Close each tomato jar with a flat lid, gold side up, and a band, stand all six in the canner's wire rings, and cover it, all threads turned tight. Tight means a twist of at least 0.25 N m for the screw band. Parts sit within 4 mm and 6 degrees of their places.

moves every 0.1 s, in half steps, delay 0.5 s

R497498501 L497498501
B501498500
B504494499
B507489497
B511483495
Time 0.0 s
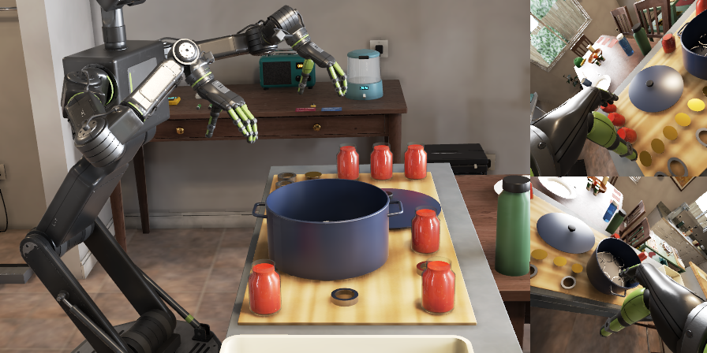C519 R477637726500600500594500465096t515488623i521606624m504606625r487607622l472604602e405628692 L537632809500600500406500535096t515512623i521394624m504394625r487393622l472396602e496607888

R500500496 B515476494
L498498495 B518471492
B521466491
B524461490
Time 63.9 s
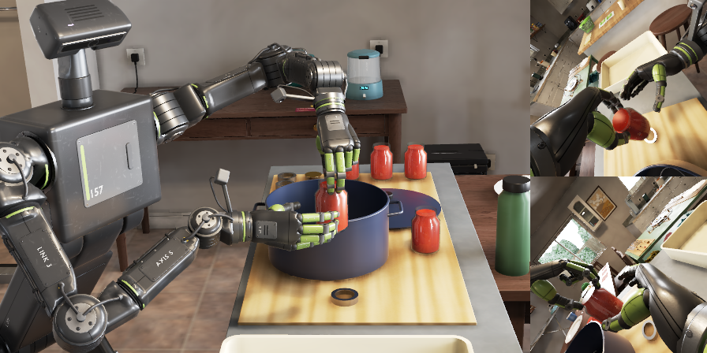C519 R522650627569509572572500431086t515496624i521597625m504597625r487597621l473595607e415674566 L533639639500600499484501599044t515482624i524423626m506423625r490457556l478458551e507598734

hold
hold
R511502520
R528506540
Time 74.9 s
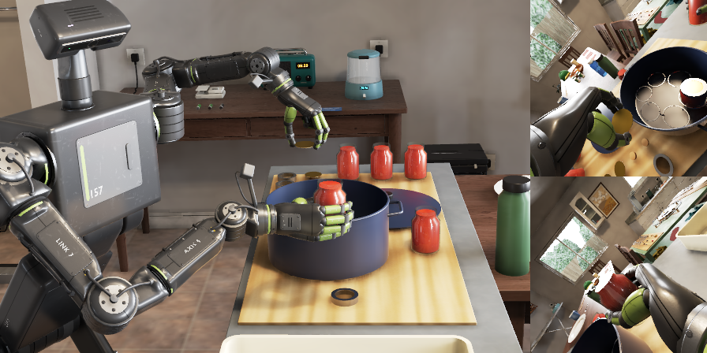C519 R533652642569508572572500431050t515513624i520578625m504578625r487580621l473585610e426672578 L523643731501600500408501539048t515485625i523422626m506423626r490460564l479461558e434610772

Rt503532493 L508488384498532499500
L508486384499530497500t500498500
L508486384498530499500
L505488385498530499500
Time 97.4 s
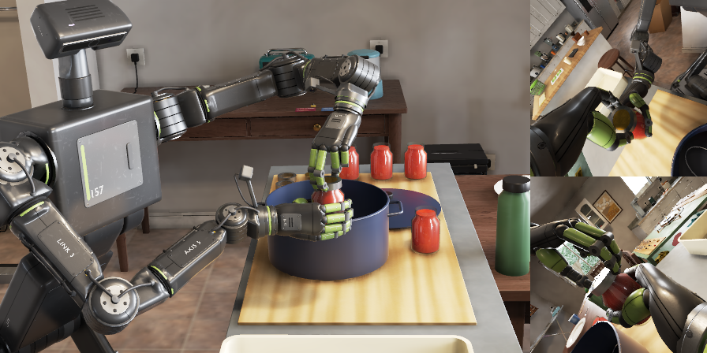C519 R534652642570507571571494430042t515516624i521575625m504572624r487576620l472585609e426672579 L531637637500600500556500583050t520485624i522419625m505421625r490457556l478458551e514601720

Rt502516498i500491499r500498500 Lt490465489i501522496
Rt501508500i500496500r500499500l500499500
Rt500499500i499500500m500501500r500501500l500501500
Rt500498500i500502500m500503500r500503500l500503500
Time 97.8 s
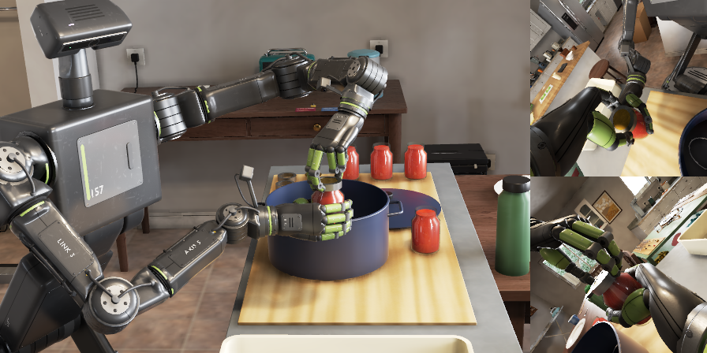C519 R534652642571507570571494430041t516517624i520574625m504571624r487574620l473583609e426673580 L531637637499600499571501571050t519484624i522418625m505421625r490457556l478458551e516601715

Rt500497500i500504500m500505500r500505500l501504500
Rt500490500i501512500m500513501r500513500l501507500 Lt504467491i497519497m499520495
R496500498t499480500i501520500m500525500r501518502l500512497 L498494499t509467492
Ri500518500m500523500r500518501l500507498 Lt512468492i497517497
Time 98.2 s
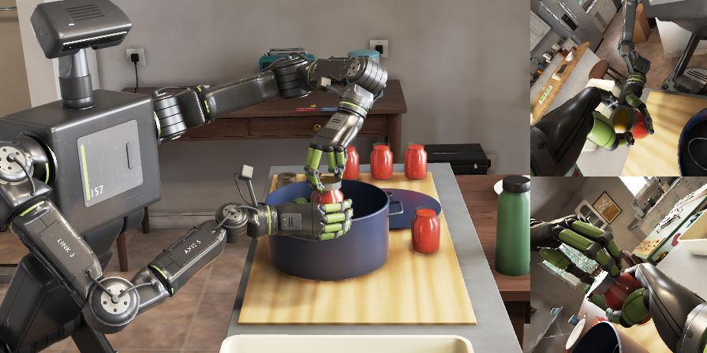C519 R534652643571507570571494429042t516516624i521575625m504571624r487574620l473583609e426673580 L531637637499600499571501571050t518484624i523418625m505421625r490457556l478458551e516601715

Rt499493500i500509500m500512500r500510500l499505498 Lt512468493
Rt500502500m500501500
Lt509467492i497517497m499518495
R487496490
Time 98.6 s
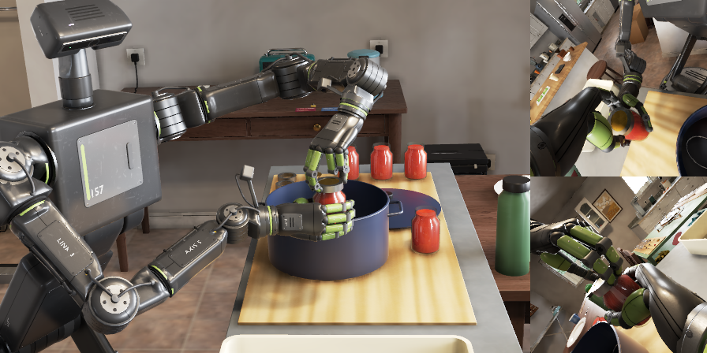C519 R534651642570507571572495431055t516509624i521581625m504578624r487581621l473588609e426672579 L531638638500600500572500569049t502483623i526421625m508419626r490457556l478458551e516601715

R472494475
R459492459 L503494514500484500500t507465491
R448492448e460502446 L512494538500458500500
R449490450e463496445 L521492557500434500500t507464490i497518497
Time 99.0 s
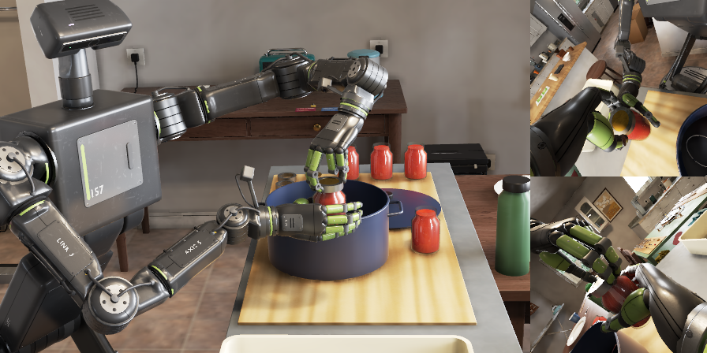C519 R534652642569507572572495431088t515495625i521598625m504599625r487598621l473597606e426672578 L531638638500600501572500569050t509485624i525421625m507420626r490457556l478458551e516601715

R462488462e470494457 L525492565500420500500
R478490475e482494475 L525492565498414499500
R489494489 L522494560498414499500
L522494555499414502500
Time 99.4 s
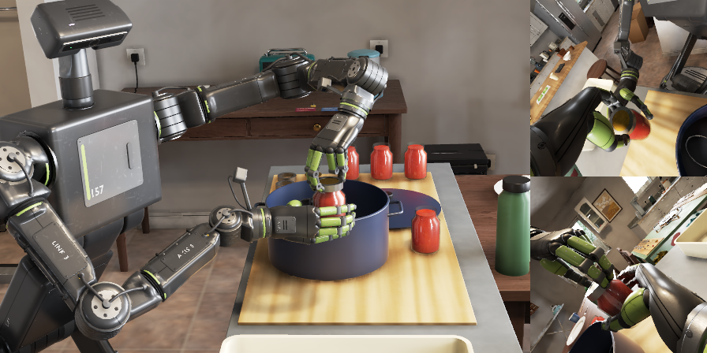C519 R529651637569507572572495431086t515496625i521598625m504598625r487598621l472598606e422673573 L532638638500600501569500572050t512486624i524421625m507421625r490457556l478458551e515601717

L521492552499414502500
L519492552499414502500
L519492552499414502500
L519492552501412503500
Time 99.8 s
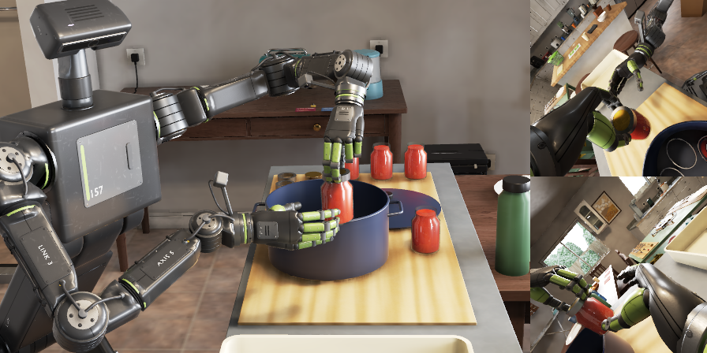C519 R522650628569508572572495431086t515496625i521598625m504598625r487598621l472598606e415672564 L537637652500600500521500598050t515486624i523420626m507421625r490457556l478458551e507604736

L519492552501412503500
L521494552500414500500
L521496552500414500500
L517510546501414503500
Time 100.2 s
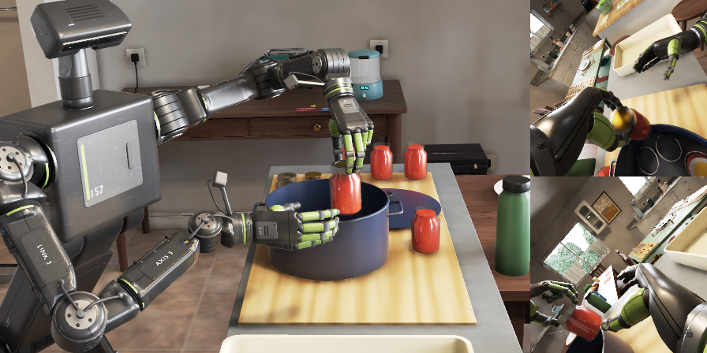C519 R522650628569507572572495431086t515496625i521598625m504598625r487598621l472598606e415672564 L542637664498600499458500591050t515485624i523420626m507421625r490457556l478458551e498609749

L513530536501414503500
L507550520501412503500e524484473
L501562507501412503500e534474460
L498572499502426501500e538484457
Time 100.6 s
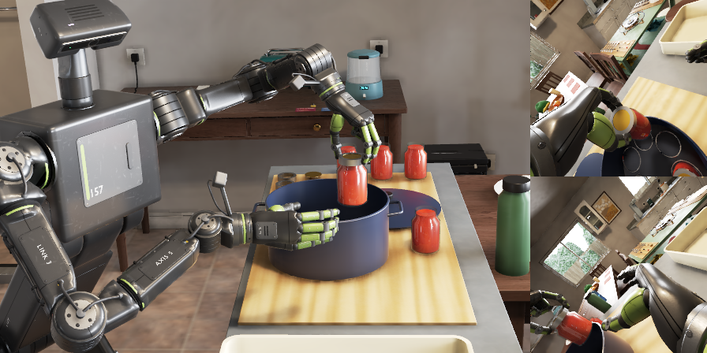C519 R521650628569507572572495431086t515496625i521598625m504598625r487598621l472598606e415672564 L547637675498600497412499547050t515485624i523420626m507421625r490457556l478458551e493612753

R496498498 L496580498502444501500e531496463
L496578500501466503500
L497562501500486500500
L496536500
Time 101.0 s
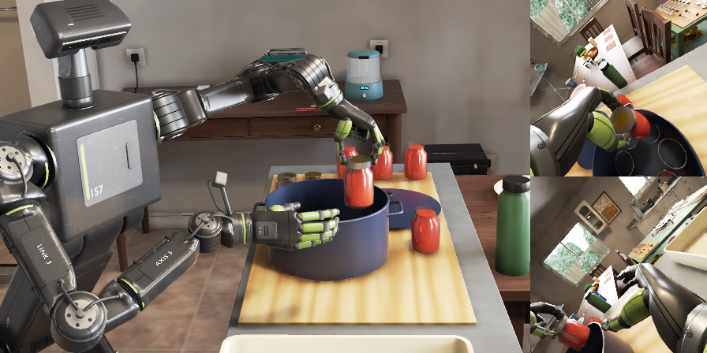C519 R521650628569507572572495431086t515496625i521598625m504598625r487598621l472598606e415672564 L550642683498600496400498493050t515485624i523420626m507421625r490457556l478458551e496611750

L494512499500500500500
hold
hold
hold
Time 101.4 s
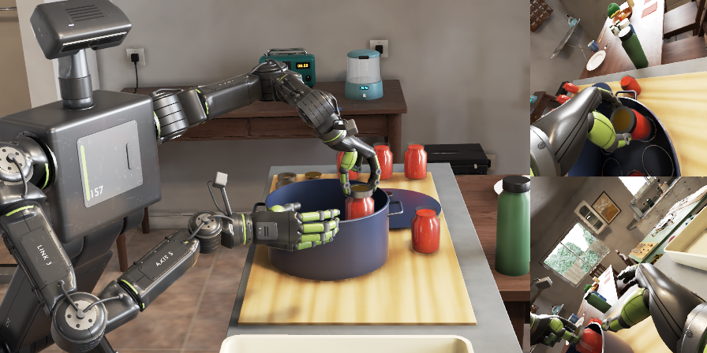C519 R522650628569507572572495431086t515496625i521598625m504598625r487598621l472598606e415672564 L551661684498600496417497445050t515485624i523420626m507421625r490457556l478458551e502609743

hold
hold
hold
L498492499
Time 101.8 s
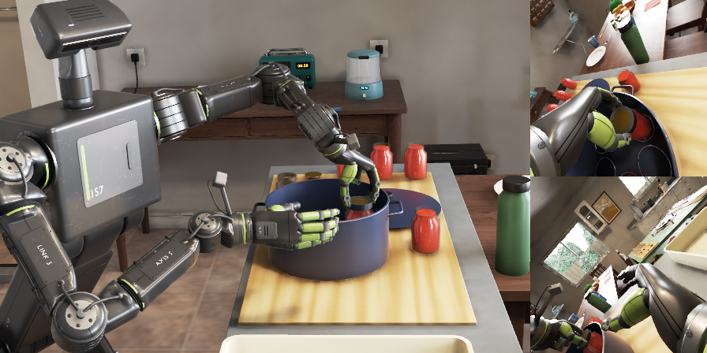C519 R521650628569507572572495431086t515496625i521598625m504598625r487598621l472598606e415672564 L550667684499600496417497444050t515485624i523420626m507421625r490457556l478458551e503610743

L498490499
hold
hold
hold
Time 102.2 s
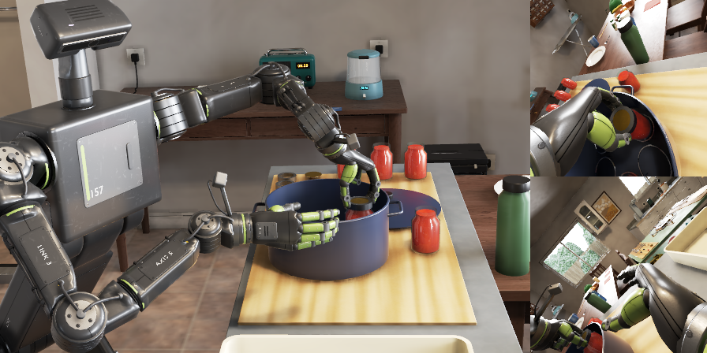C519 R522650628569507572572495431086t515496625i521598625m504598625r487598621l472598606e415672564 L550667684498600496417497444050t515485624i523420626m507421625r490457556l478458551e503610742

L496496500
L496508500501500498500t503463489i499520496m499517495
L497522503
L497528503501500498500
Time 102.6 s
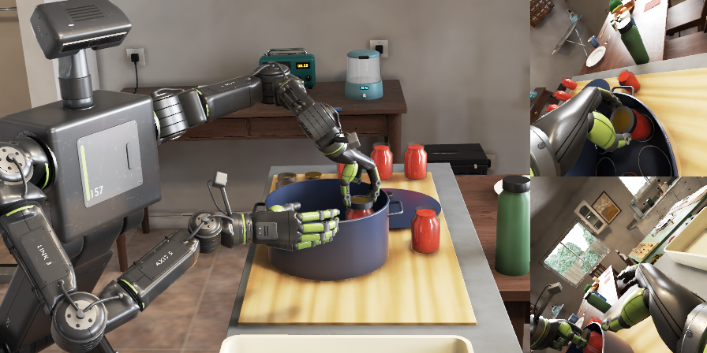C519 R522650628569507572572495431086t515496625i521598625m504598625r487598621l472598606e415672564 L550666684498600496417497444050t515485624i523420626m507421625r490457556l478458551e503610742

L497528503
L496528498
L496528498
L496522498
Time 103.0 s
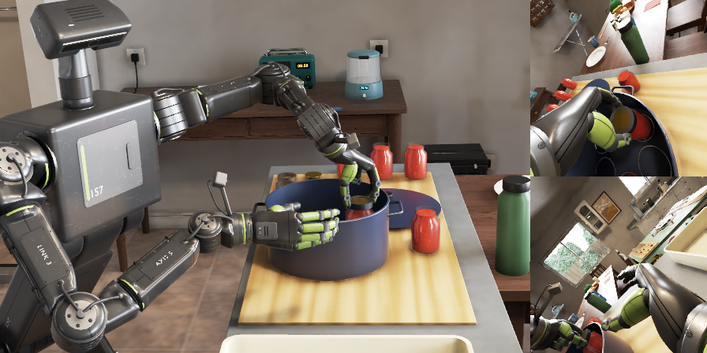C519 R521650628569507572572495431086t515496625i521598625m504598625r487598621l472598606e415672564 L550667684499600496417497444050t515485624i524420626m507421625r490457556l478458551e503610743

L497514501
hold
L496500500
hold
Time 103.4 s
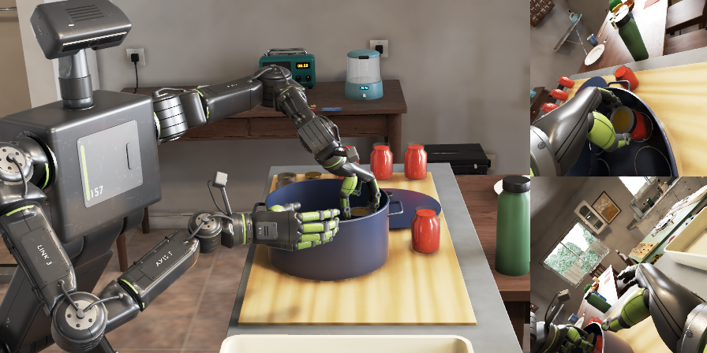C519 R522650628569507572572495431086t515496625i521598625m504598625r487598621l472598606e415672564 L550675684500600497417498444050t515485624i524420626m506421625r490457556l478458551e503612742

hold
Lt502481497i499510499m500509498
Lt500499500i500500501m500501500
Lt500502500i500498500m500498500
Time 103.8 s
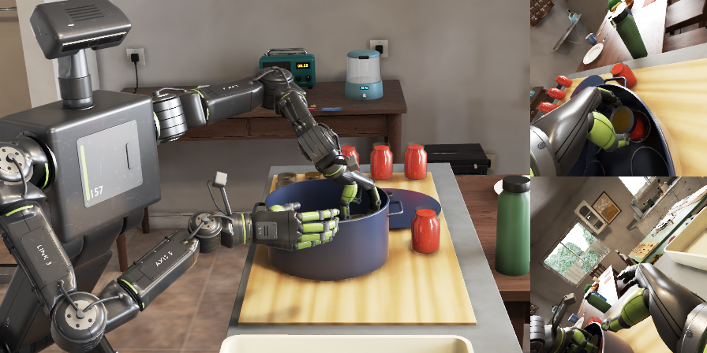C519 R521650628569507572572495431086t515496625i521598625m504598625r487598621l472598606e415672564 L550678684500600497417498444050t515485624i524420625m506421625r490457556l478458551e504613742

Lt500504500i500496500m500496500
Lt500511499i500491499m500490500r500501502l500501501
Lt500509500i499491500r500500504l501503503
Lt500504500i499498500m500497500r500501504l500501504
Lt500499500r500503504l500501503
L498484499r500502504l501501505
L498464499t500498500r500501505
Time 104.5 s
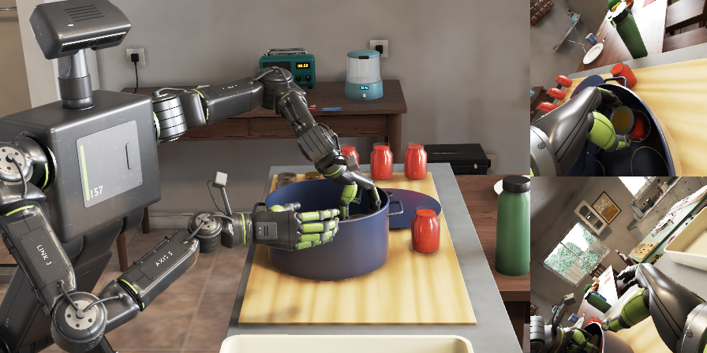C519 R521650628569507572572495431086t515496625i521598625m504598625r487598621l472598606e415672564 L550678684500600497417498444056t515488624i525417626m506418625r490457556l478458551e504613742

L498444499l501500504
L497426501l500500502
L497428501r500500501
L496442498e497482503
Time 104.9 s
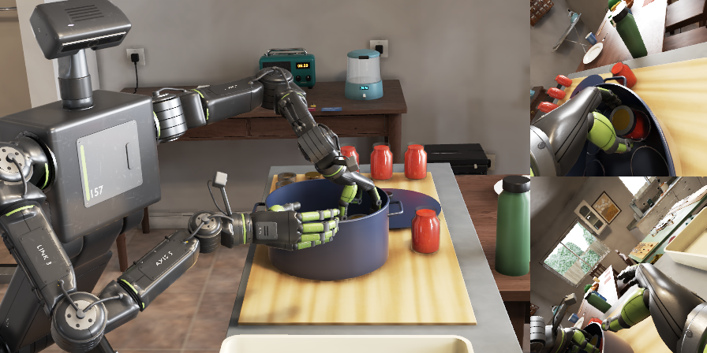C519 R521650628569507572572495431086t515496625i521598625m504598625r487598621l472598606e415672564 L550679684500600497417498444069t515496624i524411626m506412625r490459561l478460554e504613742

L498462499
L498480499
hold
hold
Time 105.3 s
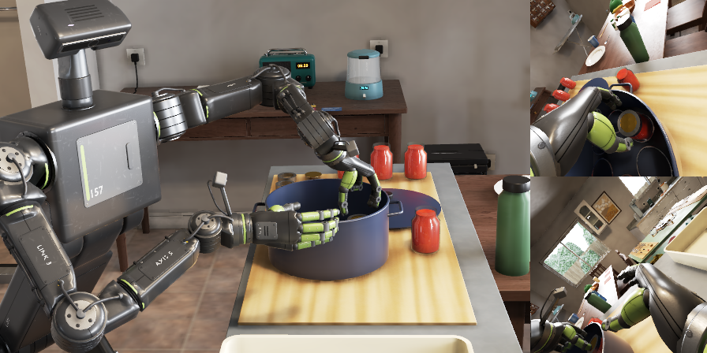C519 R521650628569507572572495431086t515496625i521598625m504598625r487598621l472598606e415672564 L550668684500600497417498444067t515494624i524412626m506412625r490460565l479461559e503611743

hold
hold
L498500499
hold
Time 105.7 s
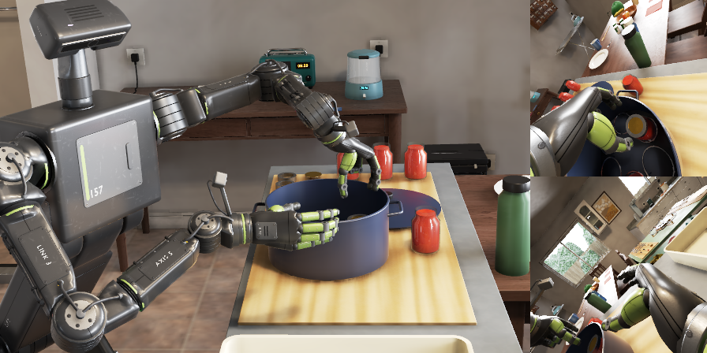C519 R521650628569507572572495431086t515496625i521598625m504598625r487598621l472598606e415672564 L550660684500600497417498444067t515494624i524412626m506412625r490460566l479461560e502609743

L498500499
hold
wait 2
B499502500
B496507500
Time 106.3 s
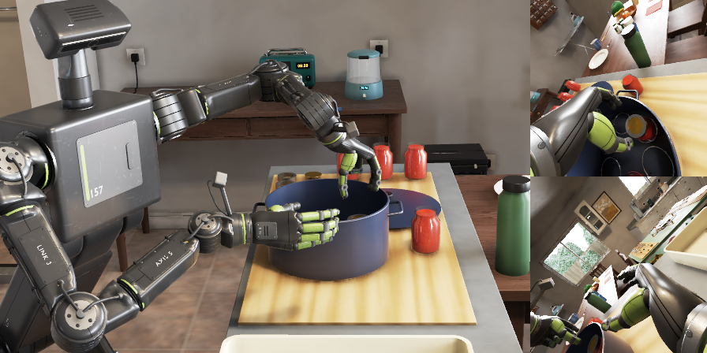C519 R521650628569507572572495431086t515496625i521598625m504598625r487598621l472598606e415672564 L550660684500600497417498444067t515494624i524412626m506412625r490460566l479461560e502609743

B491515500
B486524500
B482532501
L499498508498500499500 B479539501
B475544501
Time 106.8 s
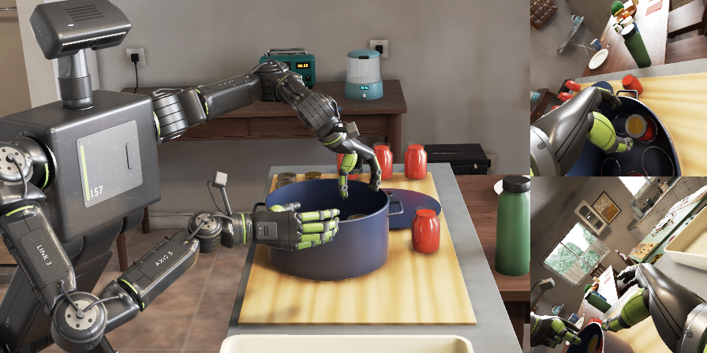C519 R521650628569507572572495431086t515496625i521598625m504598625r487598621l472598606e415672564 L551660684500600497417498444067t515494624i524412626m506412625r490460566l479461560e503609743

B472549500
B470553500
L496498500 B469556500
B468558501
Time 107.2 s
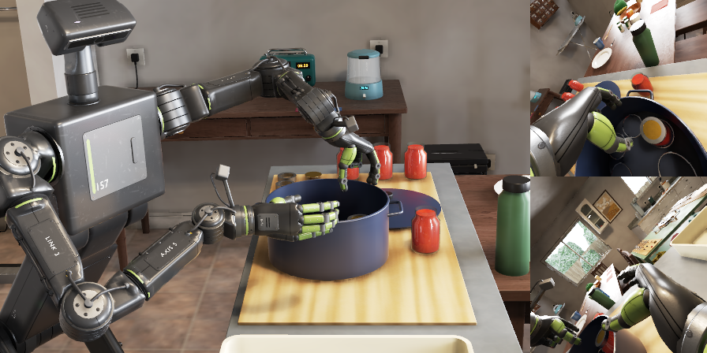C519 R523649641569507572572495431086t515496625i521598625m504598625r487598621l472598606e417672575 L552660697500600497417498444067t515494624i524412626m506412625r490460566l479461560e503609754

B467559501
B467559501
B468557501
B469554501
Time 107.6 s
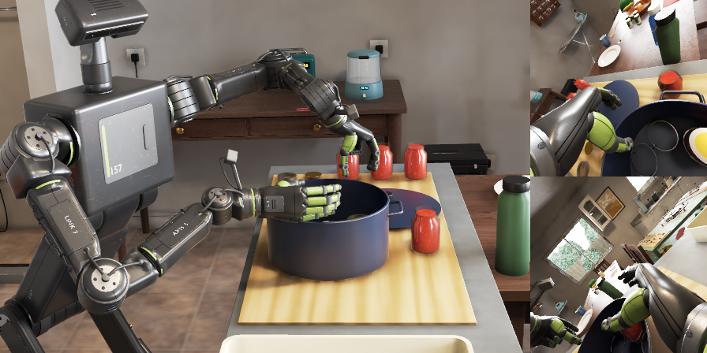C519 R526650666569507572572495431086t515496625i521598625m504598625r487598621l472598606e419672598 L555660723500600496417498444067t515494624i524412626m506412625r490460566l479461560e506609778

B472550500
B475545500
B478540500
B481533501
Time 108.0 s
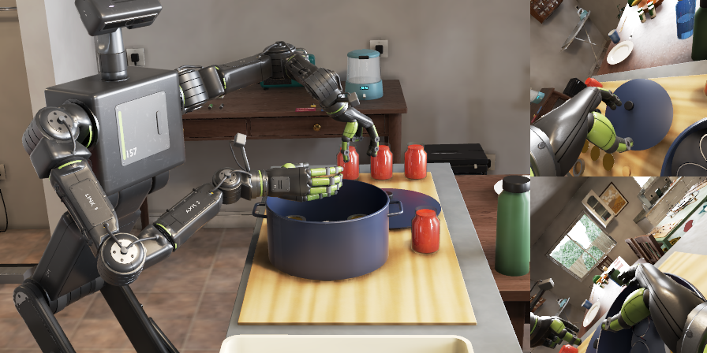C519 R529650696569507572573495431086t515496625i521598625m504598625r487598621l472598606e423672627 L558660752500600496418498443067t515494624i524412626m506412625r490460566l479461560e509609807

B485526500
B490518500
B494510500
hold
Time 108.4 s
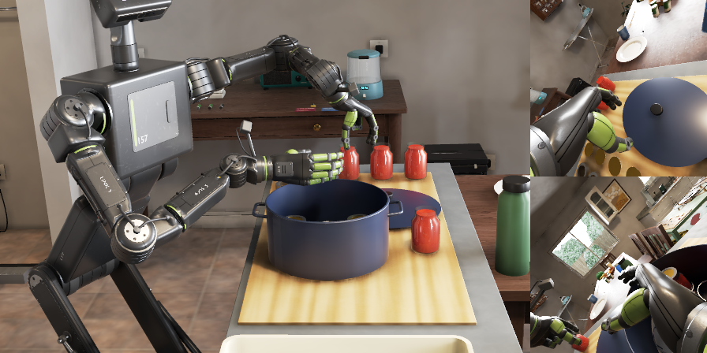C519 R532650720569507572573495431086t515496625i521598625m504598625r487598621l472598606e426672652 L560660777500600496418498443067t515494624i524412626m506412625r490460566l479461560e512609832

hold
hold
hold
hold
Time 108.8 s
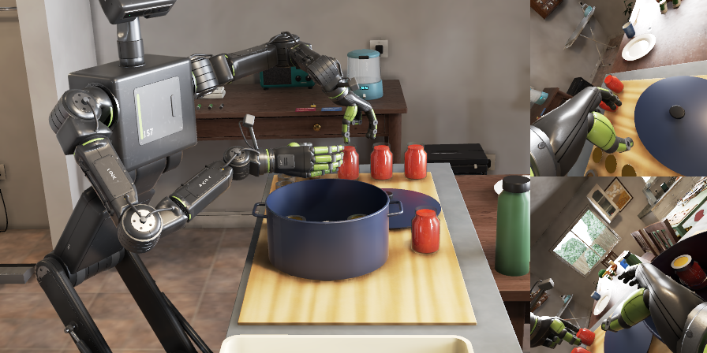C519 R533649732569507572573495431086t515496625i521598625m504598625r487598621l472598606e427672666 L561660788500600496418498443067t515494624i524412626m506412625r490460566l479461560e513609846

hold
hold
hold
hold
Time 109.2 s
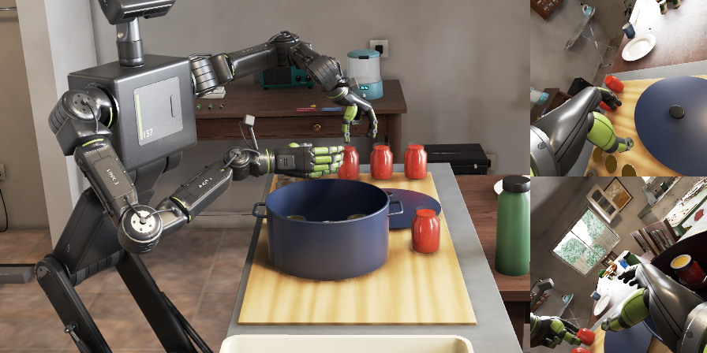C519 R533650731569507572573495431086t515496625i521598625m504598625r487598621l472598606e427672667 L561660788500600497418498443067t515494624i524412626m506412625r490460566l479461560e513609847

hold
L508502523t500497500m500501500
L518508549501498498500t500492500i500502500m500503500r500500499l500500499
L524516577503496499500t500497500i500501500m500501500r499500500l501500500
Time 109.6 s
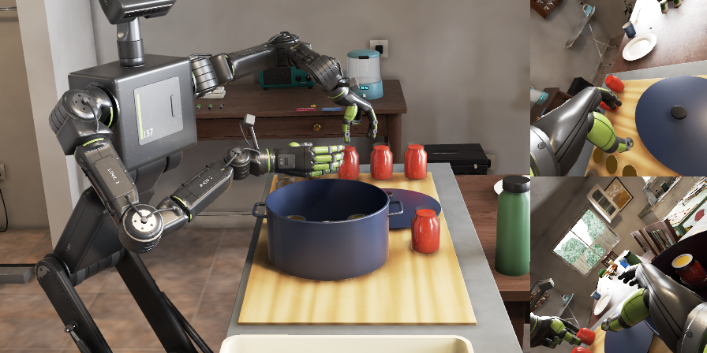C519 R533650732569507572573495432086t515496625i521598625m504598625r487598621l472598606e427672667 L561660789500600496418498443067t515494624i524412626m506412625r490460566l479461560e513609847

L520520596503494499500t500502500i500501500r500500501l501500500
L507522607503494499500r500500501l500500501
L488522610505494498500
L471520603505494498500
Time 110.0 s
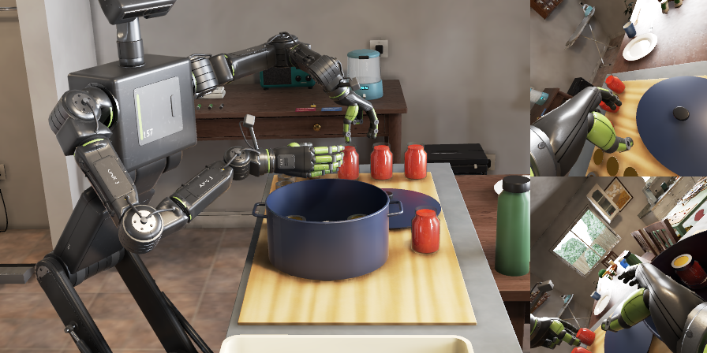C519 R533650731569507572573495431086t515496625i521598625m504598625r487598621l472598606e427672667 L563661792500600497418498443065t515492624i524412626m506413625r490460566l479461560e512610848

L459518591503494499500e420540546
L458514567503496499500
L466510544
L480504522
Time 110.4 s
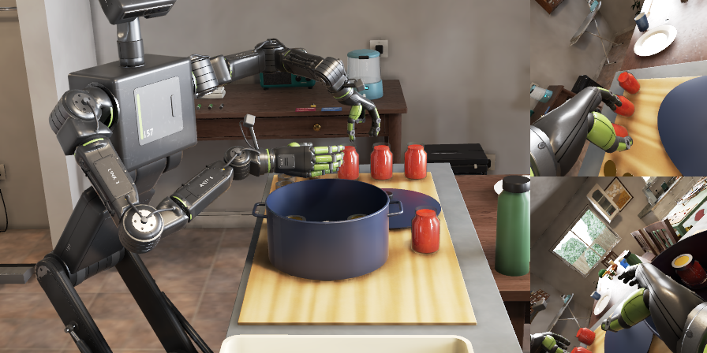C519 R533650732569507572573495432086t515496625i521598625m504598625r487598621l472598606e427672667 L566666813500600498420499440064t515492624i524413626m506414625r490460566l479461560e502616859

L493500506500498500500
hold
hold
hold
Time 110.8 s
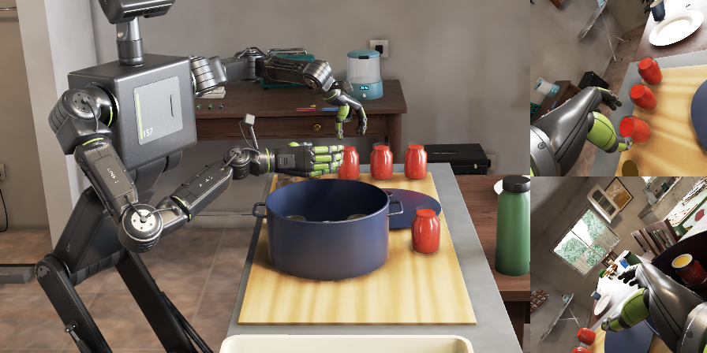C519 R533649732569507572573495432086t515496625i521598625m504598625r487598621l472598606e427672667 L558670830501600501422501437064t515493624i523413626m506414625r490460566l479461560e485624868

hold
L497512501
L497530501
L498538499
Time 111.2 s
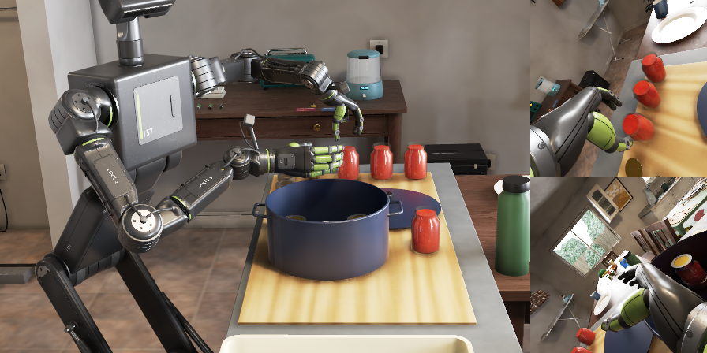C519 R533650732569507572573495431086t515496625i521598625m504598625r487598621l472598606e427672667 L557671832501600501423501436064t515493624i523413626m506414625r490460566l479461560e482625870

L498536499501500498500
L498526499
L498516499
L496506498
hold
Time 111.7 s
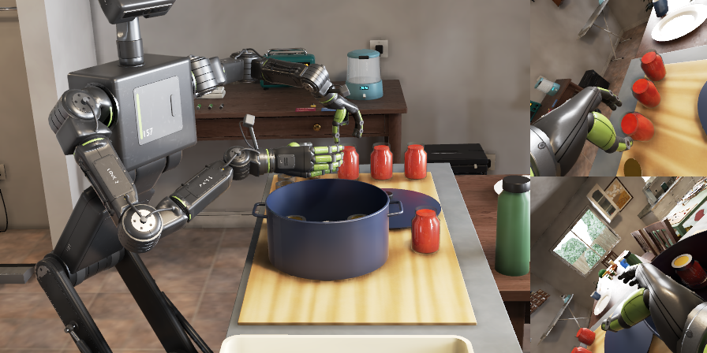C519 R533650732569507572573495431086t515496625i521598625m504598625r487598621l472598606e427672667 L557674833501600501423501436064t515493624i523413626m506414625r490460566l479461560e482624870

L498498499
Lt500493500i500505500m500506500
Lt500487500i500511500m500512500
Lt500487500i500511500m500512500
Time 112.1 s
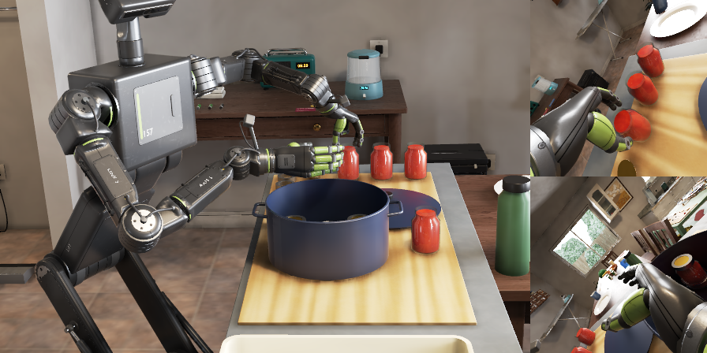C519 R533650732569507572573495431086t515496625i521598625m504598625r487598621l472598606e427672667 L557680832502600501423502436064t515493624i523413626m506414625r490460566l479461560e482624870

Lt500499500i500500499m500501500
Lt500495499i500499499m500499499r500500499l500500499
Lt501488498i500503499m500503498r500500497l501500497
Lt501484497i499506499m500506498
